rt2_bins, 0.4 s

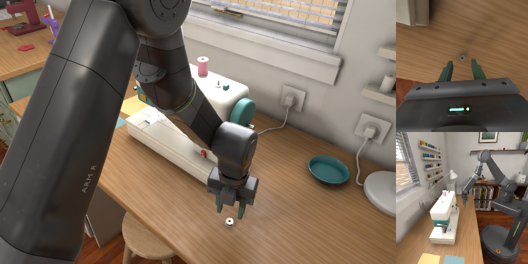R 412 349 57, 1 0 -100, 91 -42 1, 44. Camera 300 -94 674, 5 78 -63, 100 -7 0

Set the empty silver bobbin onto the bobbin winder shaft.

0 129 127 123 128 130 127 154
